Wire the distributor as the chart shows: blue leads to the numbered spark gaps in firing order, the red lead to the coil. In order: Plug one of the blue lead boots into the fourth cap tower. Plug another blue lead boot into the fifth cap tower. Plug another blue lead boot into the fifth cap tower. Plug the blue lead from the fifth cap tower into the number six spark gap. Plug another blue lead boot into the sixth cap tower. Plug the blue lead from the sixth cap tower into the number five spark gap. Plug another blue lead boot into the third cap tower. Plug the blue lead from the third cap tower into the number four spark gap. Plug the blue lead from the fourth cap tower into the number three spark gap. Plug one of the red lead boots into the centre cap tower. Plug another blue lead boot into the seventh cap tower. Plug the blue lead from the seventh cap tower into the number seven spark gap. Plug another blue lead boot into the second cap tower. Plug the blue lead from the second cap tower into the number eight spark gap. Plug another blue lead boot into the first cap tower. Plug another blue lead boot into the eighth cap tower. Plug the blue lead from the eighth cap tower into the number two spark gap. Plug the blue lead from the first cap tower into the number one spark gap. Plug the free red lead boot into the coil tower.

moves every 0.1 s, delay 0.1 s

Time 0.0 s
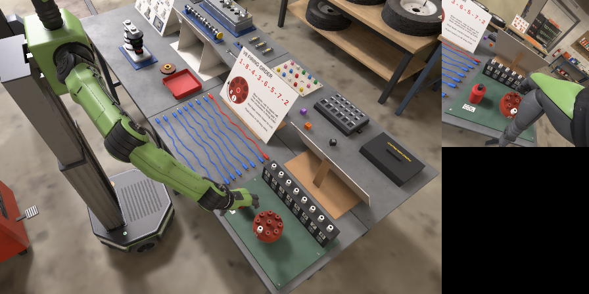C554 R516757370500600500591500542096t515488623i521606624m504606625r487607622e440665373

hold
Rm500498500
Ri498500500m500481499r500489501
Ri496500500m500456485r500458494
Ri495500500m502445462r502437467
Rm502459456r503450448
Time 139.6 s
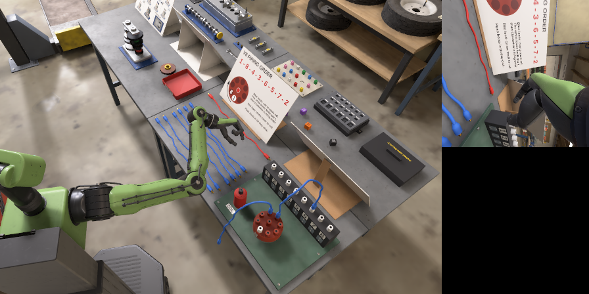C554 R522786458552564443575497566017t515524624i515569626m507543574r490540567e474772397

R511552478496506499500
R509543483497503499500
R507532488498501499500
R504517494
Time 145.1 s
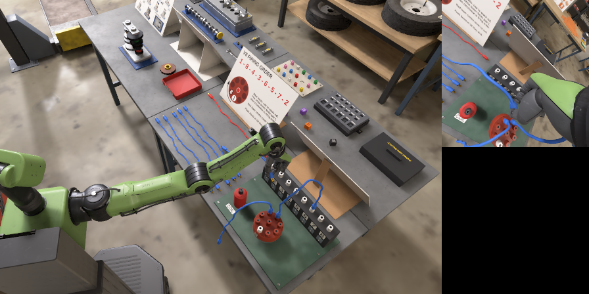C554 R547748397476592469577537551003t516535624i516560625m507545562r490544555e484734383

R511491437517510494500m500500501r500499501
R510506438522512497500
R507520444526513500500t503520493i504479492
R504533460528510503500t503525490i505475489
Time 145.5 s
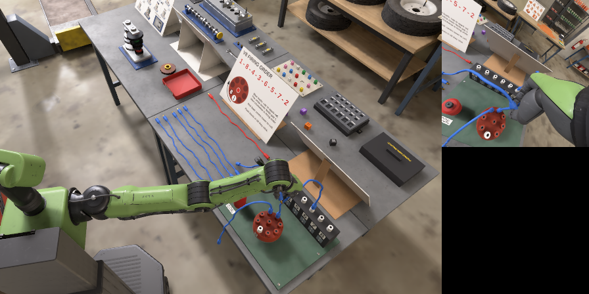C554 R553745372481598495586519547004t516534624i515560625m507546562r490543555e486736368

R502540478530507504500t503529487i506471486
R505542493530507504500t503532484i506468483
R508540501529510503500t504536481i507464480
R511539507527512505500t503529487i506470486
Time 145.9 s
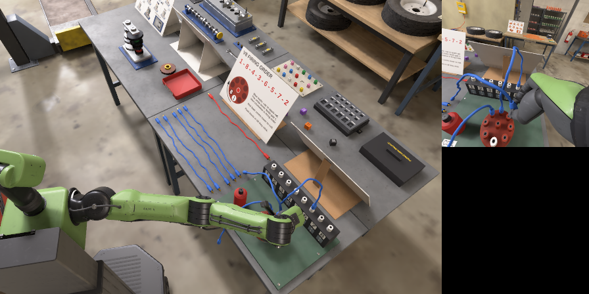C554 R555762363479588543592503539002t515535624i516560625m507546562r490543556e485750361

R512539509523512506500t503521492i504477491m500500499r500501499
R508535507514507504500t502518494i503481493
R503530503505501501500t503522492i503476490
R500518500t504520492i502478491
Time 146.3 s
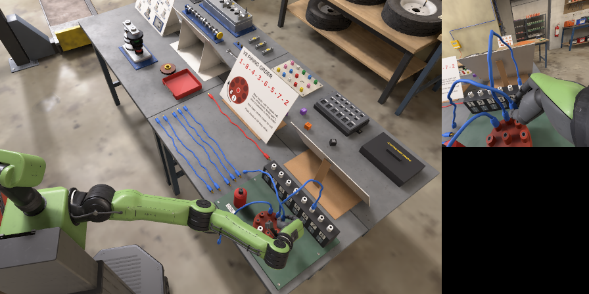C554 R559775366481571568596500527003t515535624i518561626m507546562r490544555e484756361

Rt504518493i499480492m500500501r500499501
Rt506517494
R500499500t508518494
Rt508519493i504482493
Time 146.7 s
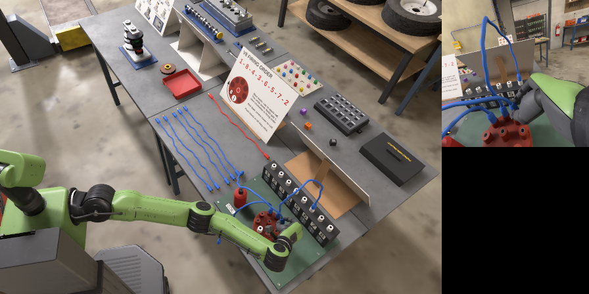C554 R559780366480571568596500528003t513534624i515560625m507546562r490543556e484758361

hold
hold
Rt502520493
hold
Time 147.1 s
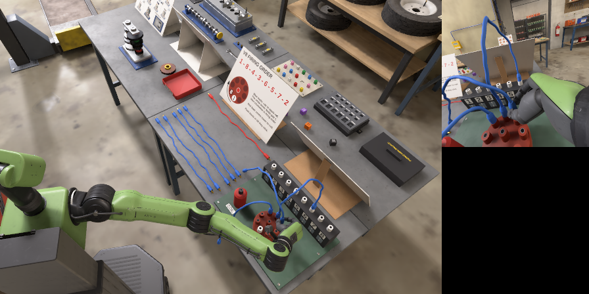C554 R559780366480571568596500528004t518534624i518560626m507546562r490543556e484758361

hold
hold
hold
hold
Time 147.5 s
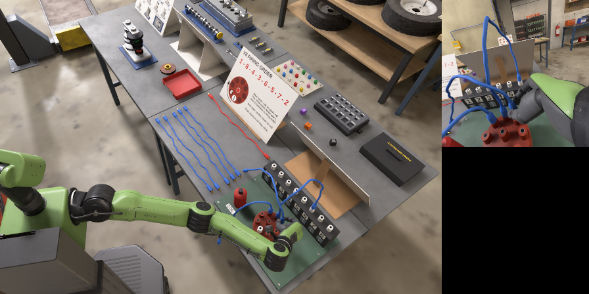C554 R559780366480571568596500528003t517534624i518560626m507546562r490543556e484758361

hold
hold
hold
hold
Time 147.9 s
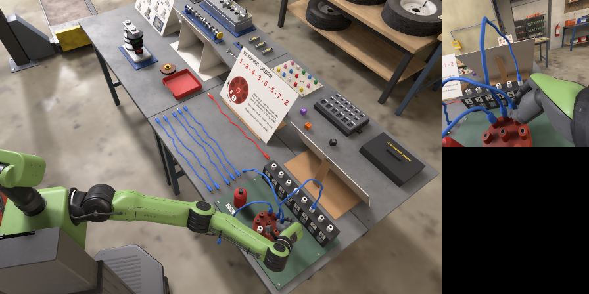C554 R559780366480571568596500528003t517534624i518560626m507546562r490543556e484758361

hold
hold
hold
hold
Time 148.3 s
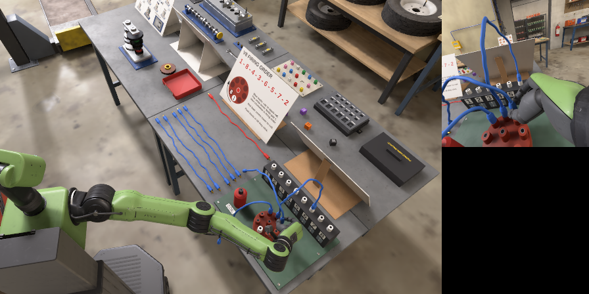C554 R559780366480571568596500528003t517535624i518560626m507546562r490543556e484758361

R499501500
R498502501500499501500t504519493i500481492
R498504501
R498505501500499500500
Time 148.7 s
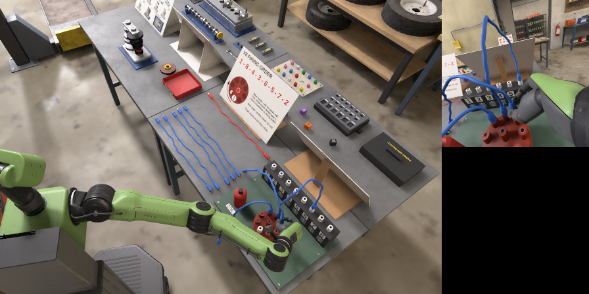C554 R559780366480571568596500529003t517534624i517560626m507546562r490543556e484758361

R499506500i503482493
R499505500500499500500
R499504500
R499503500
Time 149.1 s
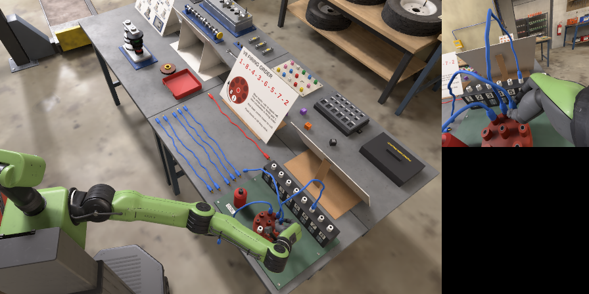C554 R558783367479571567595500530003t519534624i516560625m507546562r490543556e484759360

R500503499t500520492
R500504499t500524490i504478491
R500504498t501528488i505474488
R500505498t501531485i506470485
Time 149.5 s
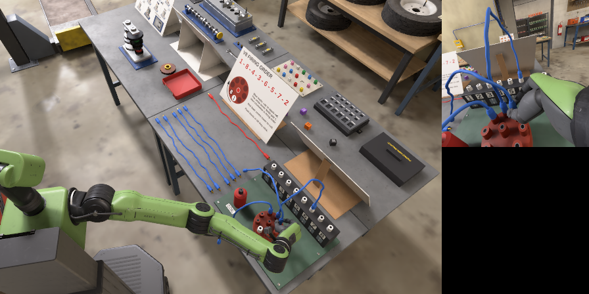C554 R558783367479571567595500530003t519535624i516560625m507546562r490543556e484759360

Rt501534483i507467482
Rt502537480i508463479
Rt502538479i508462477
hold
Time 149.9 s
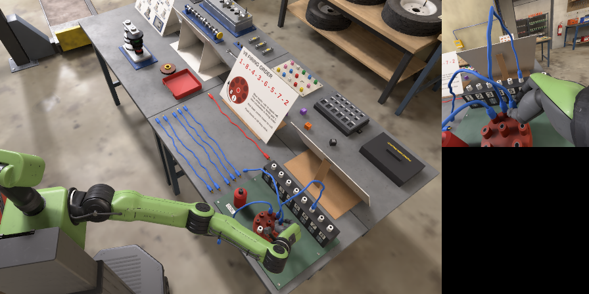C554 R558783366479571567595500530002t519536624i516560625m507546562r490543556e484759360

hold
R501503499
R501501499
R501499499
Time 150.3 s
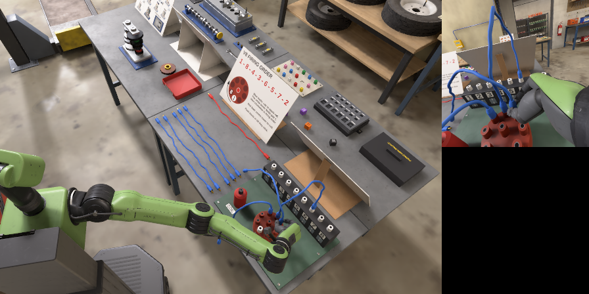C554 R558783366479571567595500530002t519536624i516560625m507546562r490543556e484759360

R500497500
R500494500500500500500t500538479i508461477
R500492500t500532484i507467482
Rt499524490i505473488m500500499r500501499
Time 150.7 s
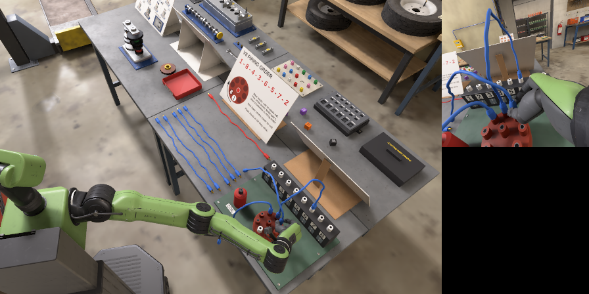C554 R558782366479571567595500530002t518536624i516560625m507546562r490543556e484759360

Rt499517494i503480493
hold
hold
hold
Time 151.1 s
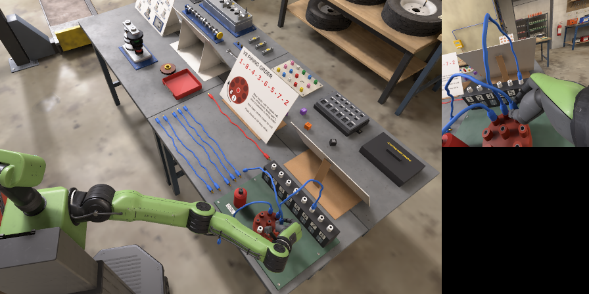C554 R558781366479571567595500530003t514534624i515560626m507546562r490544555e484758360

Rt503519493i504481492m500500501r500499501
hold
hold
hold
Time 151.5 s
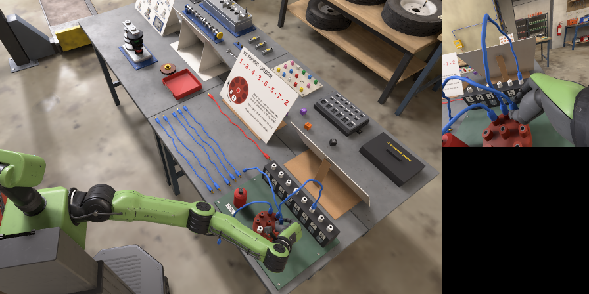C554 R558781366479571567595500530003t514534624i517560626m507546562r490543556e484758360

hold
hold
hold
Rt505519493
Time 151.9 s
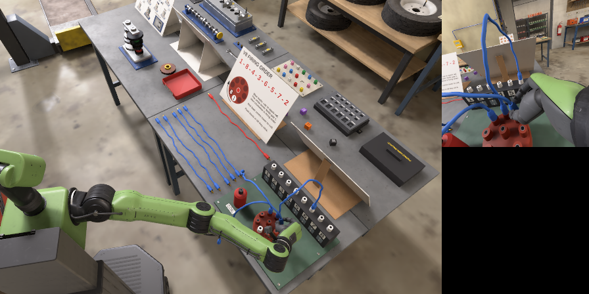C554 R558781366479571567595500530003t513535624i518560625m507546562r490543556e484758360

hold
hold
hold
Rt506519493
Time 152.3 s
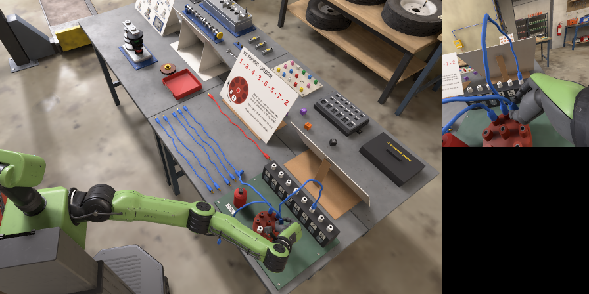C554 R558781366479571567595500530003t514534624i518560625m507546562r490543556e484758360

hold
hold
R499499499503503502500
R499498499507506504500
